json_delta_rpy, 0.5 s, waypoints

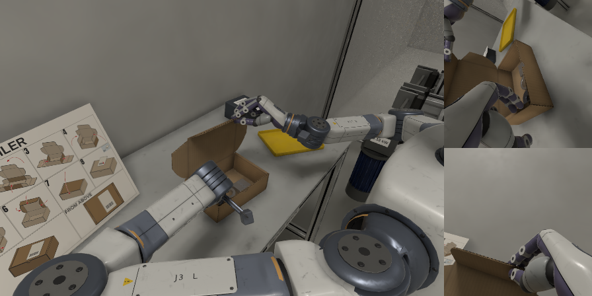R 567 -67 238, 67 60 -43, 53 2 85, 0, tips 16 39 124, 25 51 126, 6 50 124, -10 41 57, -21 41 52. L 471 114 84, 41 11 -91, -30 96 -2, 44, tips 15 -17 124, 24 -76 126, 7 -76 125, -10 -40 66, -22 -40 59. Base. Camera 32 507 675, 59 -57 -57, -66 -75 7

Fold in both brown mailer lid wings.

{"right": {"position": {"x": -1.3, "y": -0.3, "z": -6.5}, "rotation": {"roll": 0.3, "pitch": -10.4, "yaw": -0.1}, "grip": 0.01, "thumb": {"thumb_x": 5.5, "thumb_y": 39.1, "thumb_z": -23.5}, "index": {"index_x": -8.0, "index_y": -22.4, "index_z": -11.5}, "middle": {"middle_x": -1.7, "middle_y": -17.1, "middle_z": -10.9}, "ring": {"ring_x": -0.8, "ring_y": 1.9, "ring_z": -1.5}, "little": {"little_x": 0.2, "little_y": 0.5, "little_z": -0.6}}, "left": {"position": {"x": -0.4, "y": 1.1, "z": -8.0}, "rotation": {"roll": 1.0, "pitch": 0.7, "yaw": 0.1}, "grip": 0.49, "thumb": {"thumb_x": 0.1, "thumb_y": 0.4, "thumb_z": -0.1}, "index": {"index_x": 3.0, "index_y": -5.7, "index_z": 0.9}, "ring": {"ring_x": -0.8, "ring_y": 0.2, "ring_z": -0.1}, "little": {"little_x": 0.3, "little_y": 0.0, "little_z": -0.5}}}
